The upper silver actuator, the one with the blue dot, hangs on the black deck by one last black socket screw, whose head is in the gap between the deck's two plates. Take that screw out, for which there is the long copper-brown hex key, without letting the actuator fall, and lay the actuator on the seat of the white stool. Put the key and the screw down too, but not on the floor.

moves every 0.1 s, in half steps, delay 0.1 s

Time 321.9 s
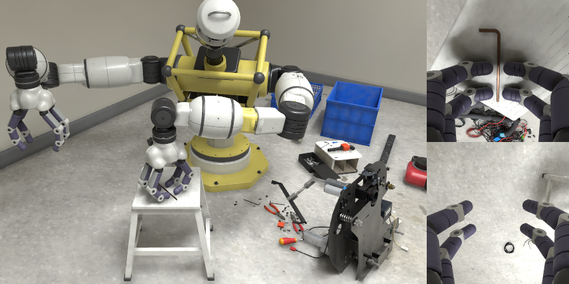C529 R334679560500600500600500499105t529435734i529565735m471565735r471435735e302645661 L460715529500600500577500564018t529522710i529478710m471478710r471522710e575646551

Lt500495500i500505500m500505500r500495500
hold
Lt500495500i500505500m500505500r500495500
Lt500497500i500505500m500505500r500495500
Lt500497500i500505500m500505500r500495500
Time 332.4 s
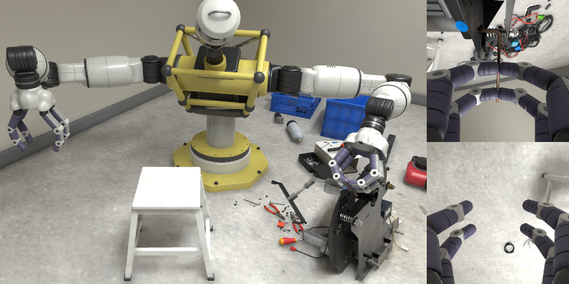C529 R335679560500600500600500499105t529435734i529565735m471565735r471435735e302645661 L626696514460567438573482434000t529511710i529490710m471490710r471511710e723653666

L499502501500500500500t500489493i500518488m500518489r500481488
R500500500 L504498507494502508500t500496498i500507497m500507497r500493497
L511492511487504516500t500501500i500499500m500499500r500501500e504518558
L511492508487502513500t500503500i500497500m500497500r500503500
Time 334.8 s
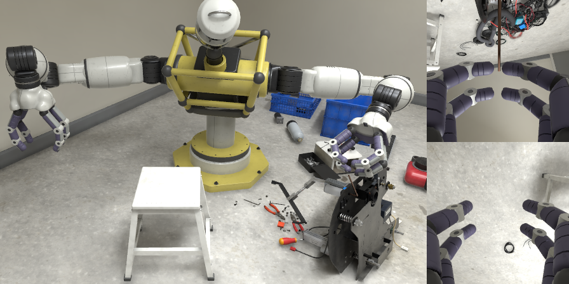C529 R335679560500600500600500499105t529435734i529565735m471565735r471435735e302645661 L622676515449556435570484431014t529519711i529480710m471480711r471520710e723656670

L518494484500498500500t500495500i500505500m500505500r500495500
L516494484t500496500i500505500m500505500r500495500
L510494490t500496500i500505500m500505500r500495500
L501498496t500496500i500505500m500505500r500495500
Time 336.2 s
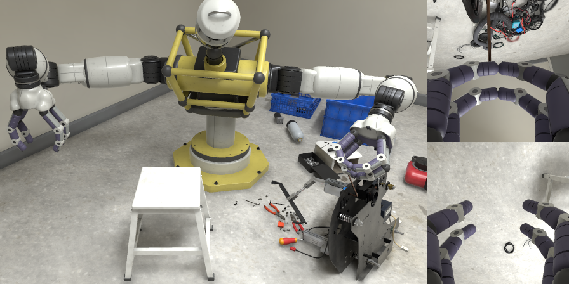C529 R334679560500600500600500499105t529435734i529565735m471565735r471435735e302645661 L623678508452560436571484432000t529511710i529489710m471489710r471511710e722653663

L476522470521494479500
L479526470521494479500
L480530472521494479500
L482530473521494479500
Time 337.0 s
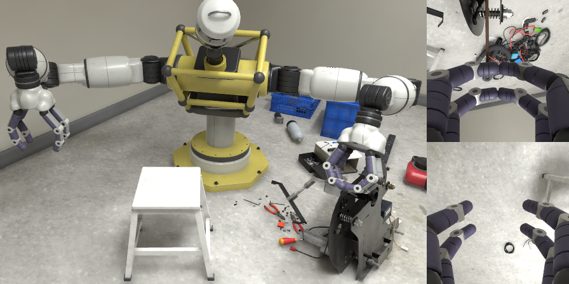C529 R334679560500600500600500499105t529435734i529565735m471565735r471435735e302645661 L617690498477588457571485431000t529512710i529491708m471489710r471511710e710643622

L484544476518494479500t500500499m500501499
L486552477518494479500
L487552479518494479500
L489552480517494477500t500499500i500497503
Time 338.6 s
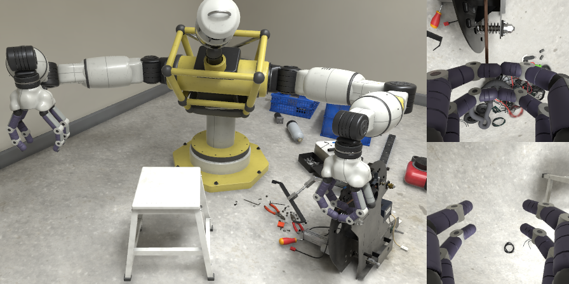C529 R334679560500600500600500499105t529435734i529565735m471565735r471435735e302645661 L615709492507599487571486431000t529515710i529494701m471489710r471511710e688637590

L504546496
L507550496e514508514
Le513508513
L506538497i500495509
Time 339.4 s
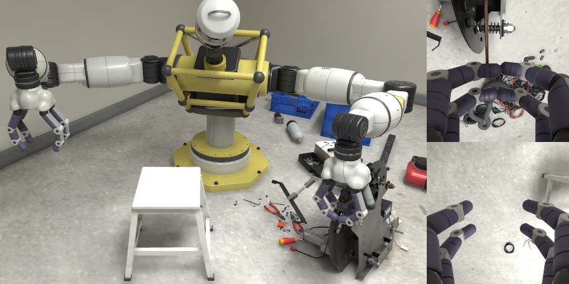C529 R334679560500600500600500499105t529435734i529565735m471565735r471435735e302645661 L615711492507599487571486431000t529515710i529494700m471489710r471511710e688637590

L510554499t500496499
Lt500495498i500502502m500506497r500494497
Lt500490494i500514493m500515491r500485491
R500498500 L499496501t500488493i500517490m500518489r500482489
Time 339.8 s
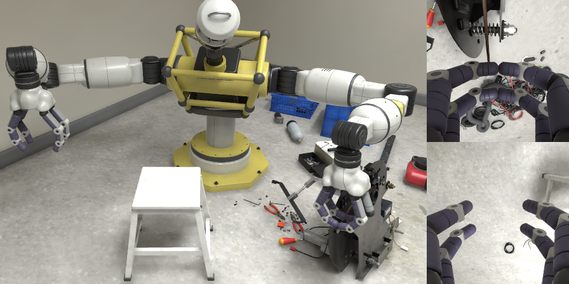C529 R335677560500600500600500499105t529435734i529565735m471565735r471435735e302645661 L617716492507599484572484432000t529511709i529491708m471490709r471510709e690639592

L497514500t500492495i500512493m500514492r500486492
L489508494499500501500t500497497i500505496m500507495r500493495
L477498491496500504500t500507500i500494500m500496499r500504499
L473504501496502504500t500513501i500486502m500487501r500512501
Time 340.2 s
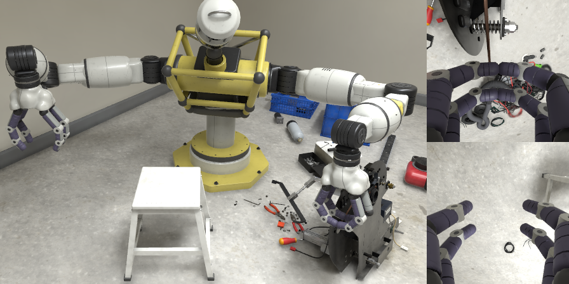C529 R334678560500600500600500499105t529435734i529565735m471565735r471435735e302645661 L615717491506598483572484432000t529512709i529491708m471490709r471510709e690639592

L476510513i500486503m500487502r500513502
L486508511m500491502r500509502
L494502506t500501501i500497501m500498501r500503501
Lt500499500i500500501
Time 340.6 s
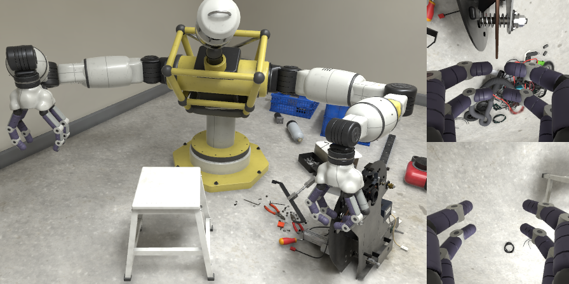C529 R335678560500600500600500499105t529435734i529565735m471565735r471435735e302645661 L611718492505598481571484432021t529524710i529477710m471477710r471523710e690640592

Lt500498500i500501500r500499500
Li500502500m500501500
Lt500499500
Lt500499500m500501500r500499500
L500504500i500501500
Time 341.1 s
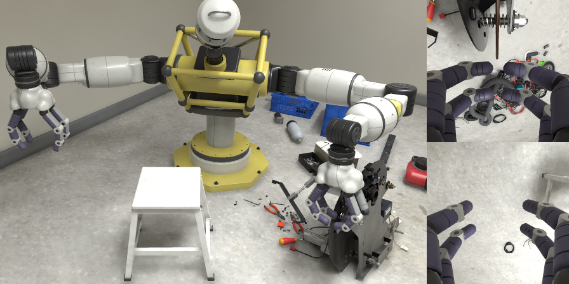C529 R335679560500600500600500499105t529435734i529565735m471565735r471435735e302645661 L611718492504598482571484432018t529522710i529478711m471478710r471522710e690640592

Lr500499500
Lt500499500i500501500m500501500r500499500
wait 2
Li500503503
Li500487505
Li500487505
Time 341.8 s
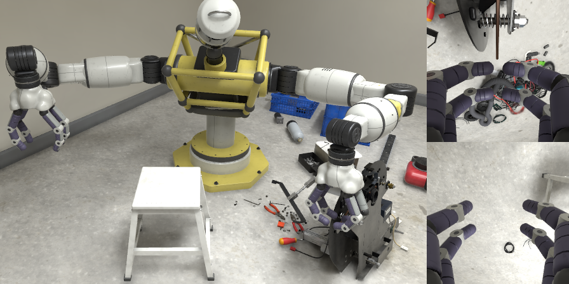C529 R335679560500600500600500499105t529435734i529565735m471565735r471435735e302645661 L611718492504598482571484432015t529521710i529480712m471480710r471521710e690640592

Li500487505
Li500486504
Li500486504
Li500486503
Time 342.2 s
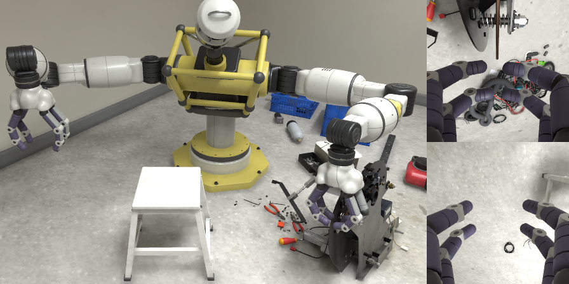C529 R335679560500600500600500499105t529435734i529565735m471565735r471435735e302645661 L611718493504598482571484432033t529521710i529461719m471480710r471521710e690640592

Li500487503
Li500489503
Li500492503
Li500494502
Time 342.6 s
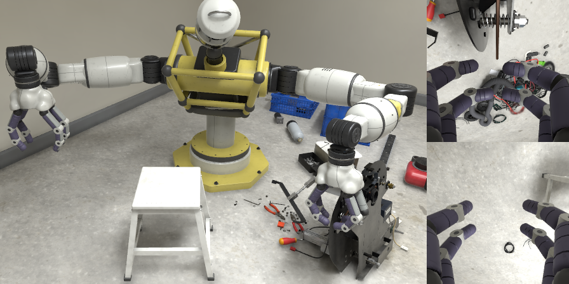C529 R335679560500600500600500499105t529435734i529565735m471565735r471435735e302645661 L611718493504598482571484432049t529521710i529446723m471480710r471521710e690640592

Li500495502
L500504500i500495502
L504516504i500496502
L507530507i500496502
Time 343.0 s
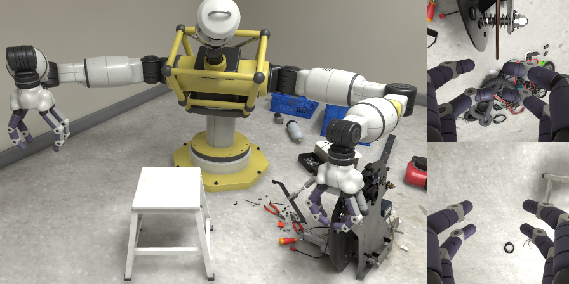C529 R335679560500600500600500499105t529435734i529565735m471565735r471435735e302645661 L611718492504598482571484432055t529521710i529440725m471480710r471521710e690640592

L510538507i500496502
L511538506i500496502
L511538506i500496502
L513538504i500496502
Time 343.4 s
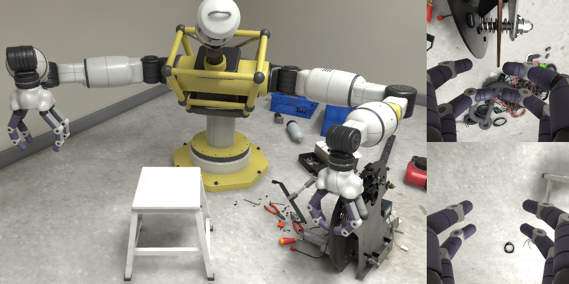C529 R335679560500600500600500499105t529435734i529565735m471565735r471435735e302645661 L613726494505598482571484432061t529521710i529434728m471480710r471521710e692644594

L514536506i500496502
L514534509i500496502e511508511
L503522511i500496502e507502507
L493510513i500495502e503500503
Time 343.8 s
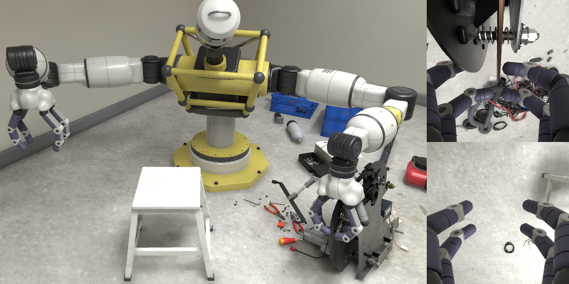C529 R335679560500600500600500499105t529435734i529565735m471565735r471435735e302646661 L616733495505598482571484432066t529521710i529428731m471480710r471521710e693645596

L486502514i500495501e500500500
L487502513i500495501e500500500
L492506508i500495501e497502497
L497502503i500495501e499500499
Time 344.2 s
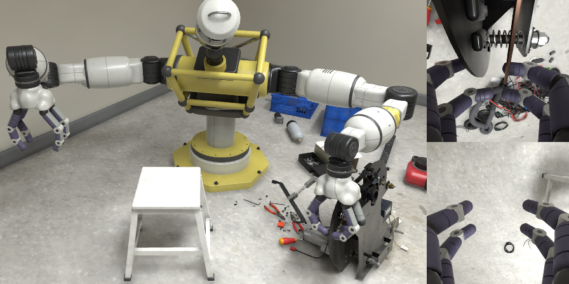C529 R335679560500600500600500499105t529435734i529565735m471565735r471435735e302646661 L613734498505598482571484432073t529521710i529422733m471480710r471521710e693646596

Li500495501
Li500495501
L500500500i500496501
L493482496
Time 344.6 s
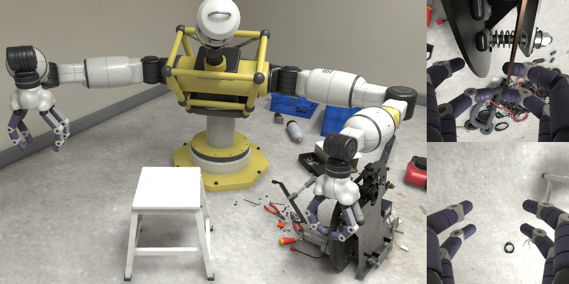C529 R335679560500600500600500499105t529435734i529565735m471565735r471435735e302646661 L613734498504598482571484432079t529520710i529416734m471480710r471521710e693645596

L484464493
L482454493
L483452494
L487452496
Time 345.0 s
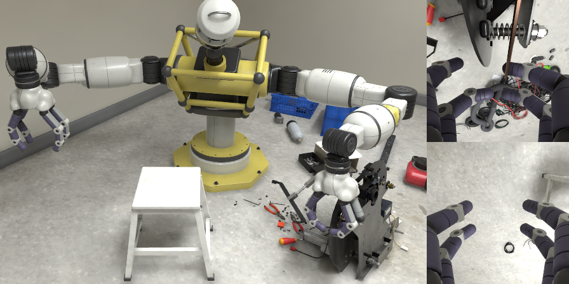C529 R334679560500600500600500499105t529435734i529565735m471565735r471435735e302646661 L611728497504598482571484432080t529520710i529414734m471480710r471521710e692644594

L487452499e489476492
L490452501
L493448504499502501500
L497450508493502507500
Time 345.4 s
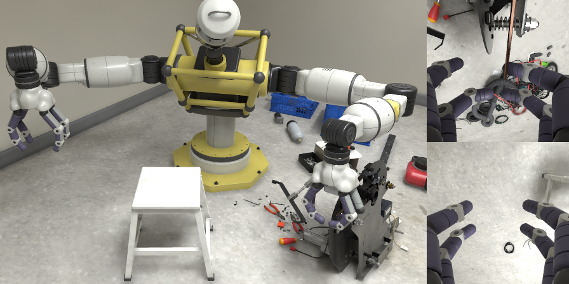C529 R334678560500600500600500499105t529435734i529565735m471565735r471435735e302645661 L608716497504598481571484432080t529520710i529414734m471480710r471521710e690639593

L499452510487504513500
L500464508489502511500
hold
L500504500
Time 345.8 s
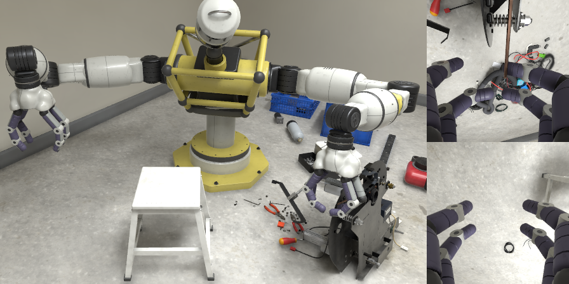C529 R335679560500600500600500499105t529435734i529565735m471565735r471435735e302645661 L608708498498597475571483432080t529521710i529414734m471480710r471521710e695639599

hold
L500498500
hold
R500502500
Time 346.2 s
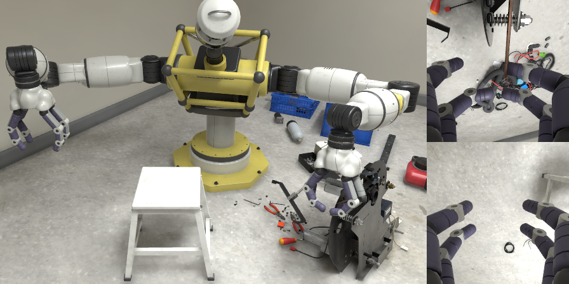C529 R334679560500600500600500499105t529435734i529565735m471565735r471435735e302645662 L607708498497597475571484431080t529520710i529414734m471480710r471521710e695639599

L501514496506500494500
L503528492513498487500
L504530487513498487500
L510514487507498493500
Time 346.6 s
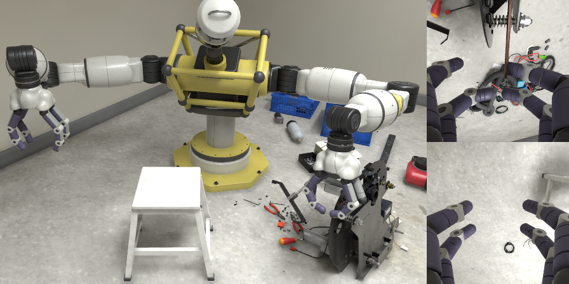C529 R334679560500600500600500499105t529435734i529565735m471565735r471435735e302645662 L608712497502598480571485431080t529520710i529414734m471480710r471521710e691639594

L513496487
L513490490496500501500
L511476503489502508500
L513460518482504516500
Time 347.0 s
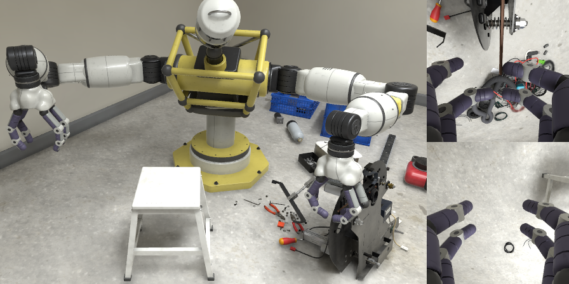C529 R334679560500600500600500499105t529435734i529565735m471565735r471435735e302645662 L610712495503598481571484431080t529520710i529414734m471480710r471521710e692639595

L510460518484504516500
hold
L499502501499500504500
R500502500
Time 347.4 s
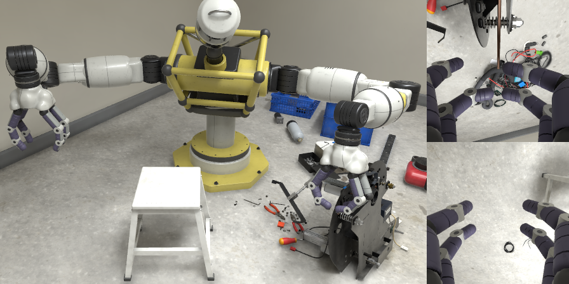C529 R335679560500600500600500499105t529435734i529565735m471565735r471435735e302645661 L611705497495596472571484431080t529520710i529414734m471480710r471521710e698640603

R500496500 L501498501500500500500
Lt500511501i500504500
Lt500508500i500513500
R500500500 L500500500t500505500
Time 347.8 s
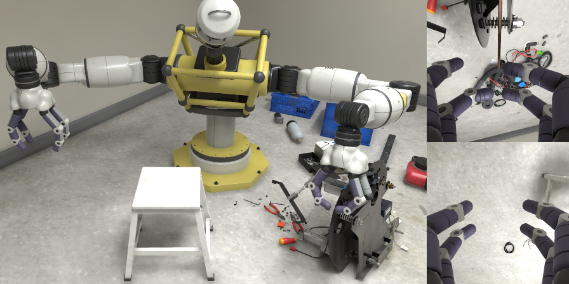C529 R334679560500600500600500499105t529435734i529565735m471565735r471435735e302645661 L611706497495596472571484431082t529523711i529415734m471480710r471521710e699640603

Li500513500
Li500512500
Li500512500
Lt500511506i500512500
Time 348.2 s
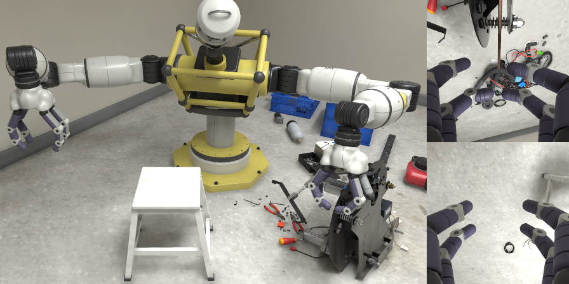C529 R334679560500600500600500499105t529435734i529565735m471565735r471435735e302645661 L611706497495596472571484431069t529528711i529434734m471480710r471521710e699640603

Li500512500
Li500512500
Lt500503501i500512494
Li500512486
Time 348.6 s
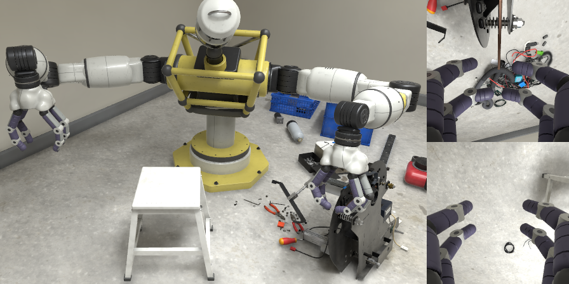C529 R334679560500600500600500499105t529435734i529565735m471565735r471435735e302645661 L611706497495596472571484431067t529539717i529446734m471480710r471521710e699640603

Li500513478
Li500511483
L503504500504500501500i500510491
L508514503514500500500i500509497e490492487
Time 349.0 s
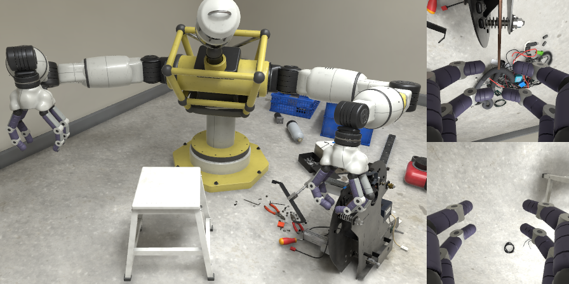C529 R334679560500600500600500499105t529435734i529565735m471565735r471435735e302645661 L611706497495596472571484431049t529540717i529466712m471480710r471521710e699640603

L513524507523500500500i500513499
L516526507528498500500t500493493i500503498m500505498r500496498
L514524506528498500500t500495494i500502500m500500501r500500501
L514524506528500500500t500487496i500504501m500499501r500500501
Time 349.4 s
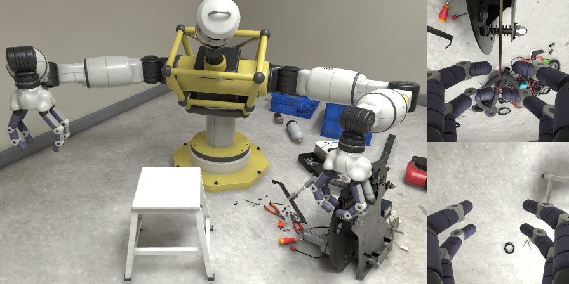C529 R334679560500600500600500499105t529435734i529565735m471565735r471435735e302645661 L614710499494599486571494430037t529538715i529476710m471481710r471520710e696640600

L517524511525500500500i500504501m500498501
L527516524521500504500i500504500r500501500
R500500500 L537506534516500510500t500494500
L541500538513500513500t500496498i500505498m500504498r500496498
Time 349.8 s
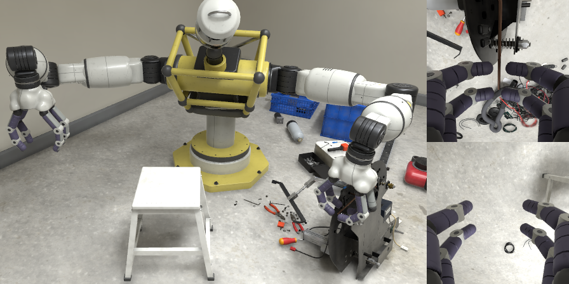C529 R334679560500600500600500499105t529435734i529565735m471565735r471435735e302645661 L618714504491599505571510430021t529525711i529479711m471480711r471520711e694641597

L535502533511500511500t500492495i500513493m500512493r500487493
L520508520t500498500i500497502m500499500r500501500
Li500492505
Li500488508r500508504
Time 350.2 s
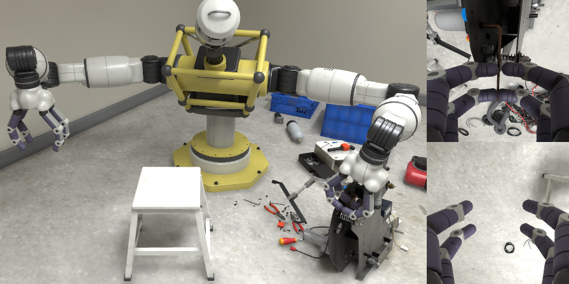C529 R334679560500600500600500499105t529435734i529565735m471565735r471435735e302645662 L623713508484598512570520432005t529519709i529488705m471485708r471515708e696642599

R500498500 L503510508497502500500i500487509r500503502
Li500486509
R500498500 Li500485509
R501500499 L497514503i500485509
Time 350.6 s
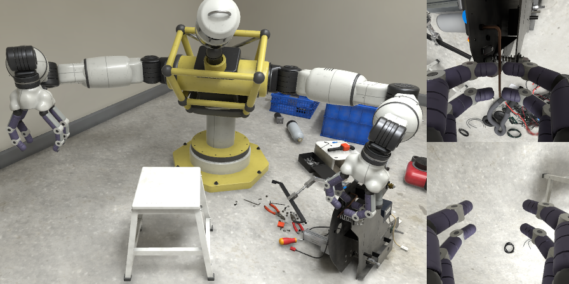C529 R334679560500600500600500499105t529435734i529565735m471565735r471435735e302645661 L624713509484598513570521432009t529520711i529485708m471480710r471521711e696642599

L490510496494502500500i500484509
L482510487i500483509e497494497
L472516477497498494500
R500498500 L470520476501496490500i500488505
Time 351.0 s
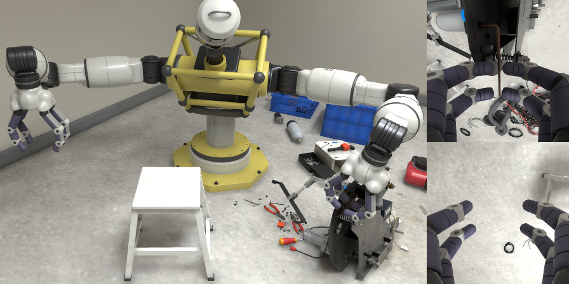C529 R335679560500600500600500499105t529435734i529565735m471565735r471435735e302645661 L622713507483598513569521431016t529521711i529479712m471480710r471521711e695642598

L475522477504498490500i500493503
L483518483503498492500i500496502
R500500500 L489512492i500498501
Li500500499
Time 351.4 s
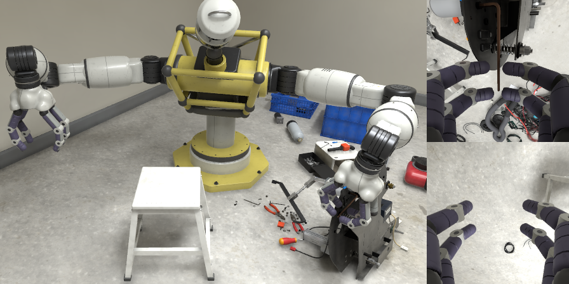C529 R335679560500600500600500499105t529435734i529565735m471565735r471435735e302645661 L618716503489598517571520433022t529521711i529473715m471480710r471521711e687641589

L497502500i500501499
Li500502499
L500502500i500503499
Li500504498
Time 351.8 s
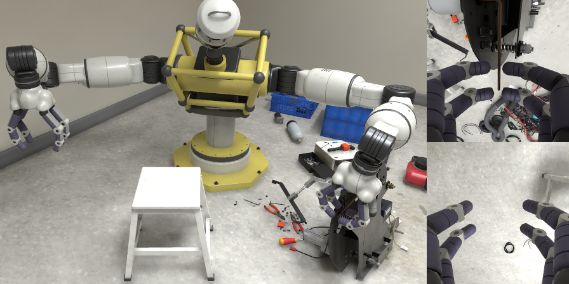C529 R334679560500600500600500499105t529435734i529565735m471565735r471435735e302645661 L617717502489598516572519433020t529520711i529474713m471480710r471521711e687641589

L501502499i500505497
hold
Li500502499
hold
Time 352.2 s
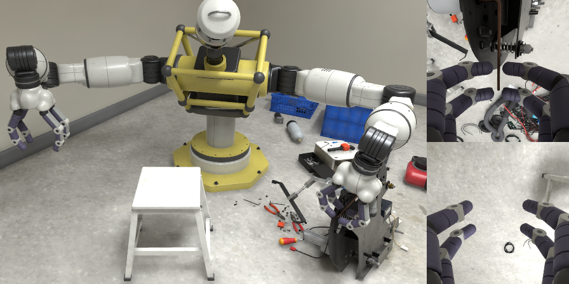C529 R335679560500600500600500499105t529435734i529565735m471565735r471435735e302645661 L617717502489598516572519433015t529520711i529479711m471480710r471521711e687641590

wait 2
Lt500497500i500504500m500503500r500496499
Lt500495500i500505500m500505500r500494499
Li500505500r500495500
Lt500496500i500505500m500505500r500495500
Lt500496500i500505500m500505500r500495500
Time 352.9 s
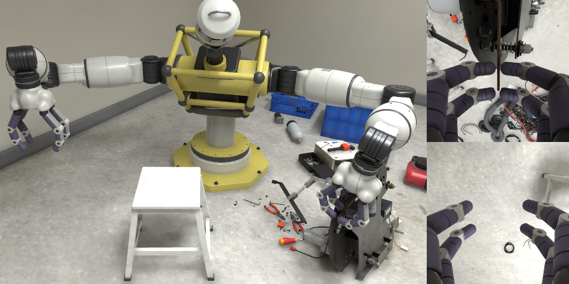C529 R335679560500600500600500499105t529435734i529565735m471565735r471435735e302645661 L617717502489598516572519433006t529516711i529484711m471485710r471515710e687641590

Lt500496500i500505500m500505500r500495500
Lt500500499i500502499m500501499r500498499
Lt500494495i500512493m500510494r500490494
Lt500488491i500520487m500519488r500481488
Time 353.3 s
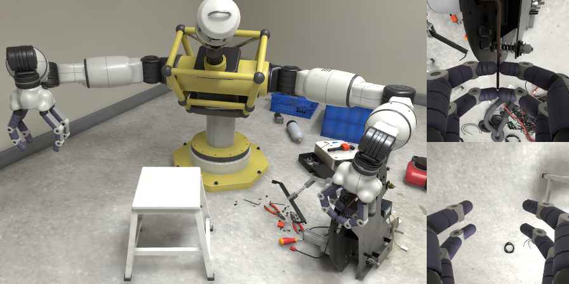C529 R335679560500600500600500499105t529435734i529565735m471565735r471435735e302645661 L618717502489598516572519433001t529514711i529487712m471488711r471511711e687641590

Lt500485490i500524484m500522485r500478485
Lt500485491i500522486m500520488r500479487
Lt500486492i500521487m500519489r500481488
hold
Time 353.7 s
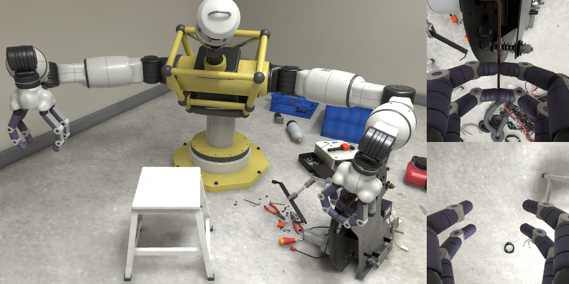C529 R335679560500600500600500499105t529435734i529565735m471565735r471435735e302645661 L617717502490598516572519433000t529511709i529490709m471491708r471509708e687641589

L500502500500500500500
hold
hold
L499492501494500506500
L499482504489502511500
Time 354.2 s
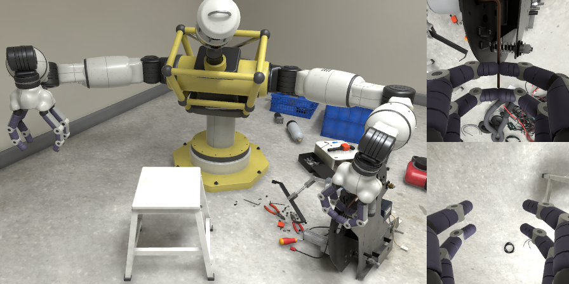C529 R335679560500600500600500499105t529435734i529565735m471565735r471435735e302645661 L618717502490598517572519433000t529511709i529490710m471491708r471510709e687641589

L499470507482504518500
L497466508477504523500
L501460510476504527500
L504458513475506528500
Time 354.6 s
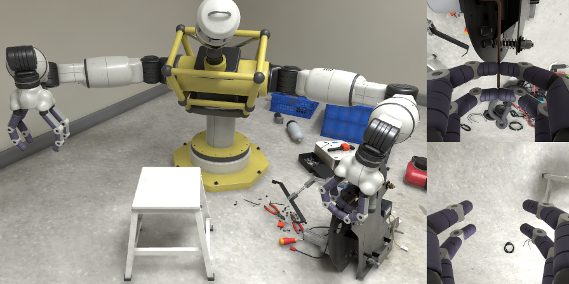C529 R334679560500600500600500499105t529435734i529565735m471565735r471435735e302645661 L616711503479598504567517428000t529511709i529490710m471491708r471510709e697642601

L506458514475506528500
L506460517475504528500
L508462520477504528500
L510464518479506524500
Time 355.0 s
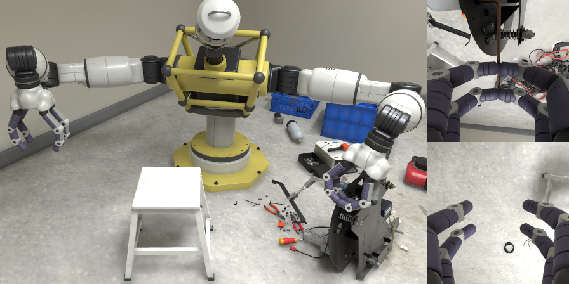C529 R334679560500600500600500499105t529435734i529565735m471565735r471435735e302645661 L616703504463592489562515423000t529511710i529490710m471491708r471510709e706645614

L510472516483504520500
L508480514487504518500
L504492507496502510500
L499506499506500497500
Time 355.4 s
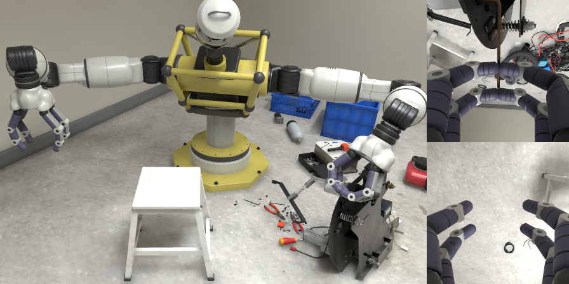C529 R334679560500600500600500499105t529435734i529565735m471565735r471435735e302645661 L618697507450583477557513419000t529512710i529490710m471491708r471510709e713648629

L493518493514496489500
L493522490517496486500
L496518493511496489500
R500500500 L497510497504498496500
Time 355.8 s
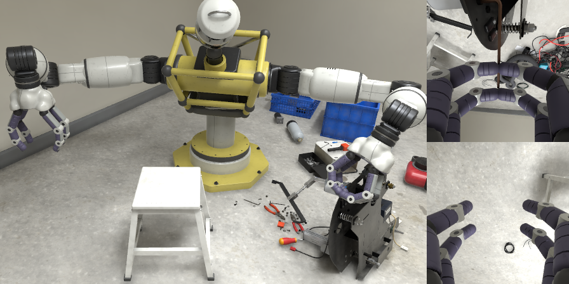C529 R334679560500600500600500499105t529435734i529565735m471565735r471435735e302645661 L617700506456589485559515421000t529512710i529490710m471491708r471510709e709646619

hold
Lt500486491i500522486m500521488r500478487
L501502501t500487492i500519487m500518489r500481489
R500500500 Lt500495497i500509495m500508496r500491496
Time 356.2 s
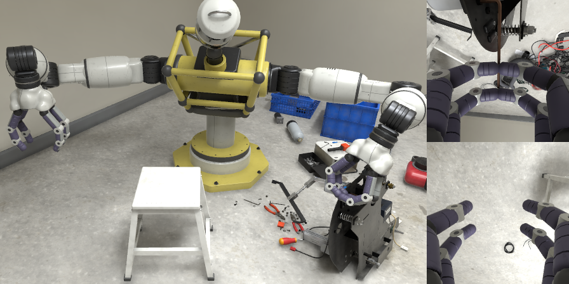C529 R335679560500600500600500499105t529435734i529565735m471565735r471435735e302645661 L617700505458589485560515421000t529512710i529490710m471491708r471510709e709646619

Lt500501500i500499500m500500499r500500499
Lt500503500i500497500m500498500r500502500
Lt500505500i500495500m500497499r500504499
Lt500508500i500491500m500493500r500507500
